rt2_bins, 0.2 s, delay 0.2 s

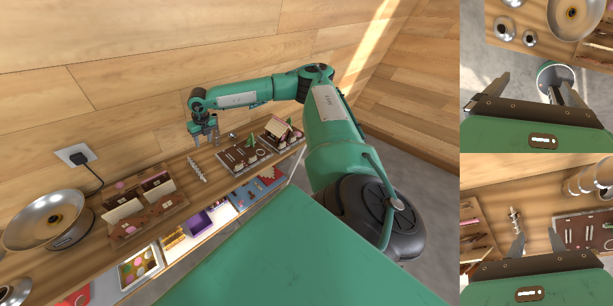R 605 -292 133, 9 -1 -100, -5 -100 0, 50. L 449 373 314, 0 0 -100, 0 -100 0, 110. Base. Camera 117 -51 600, 54 -44 -71, -63 -78 0

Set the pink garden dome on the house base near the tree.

0 138 165 121 128 124 128 139 128 128 128 128 128 128 0 128 128 128
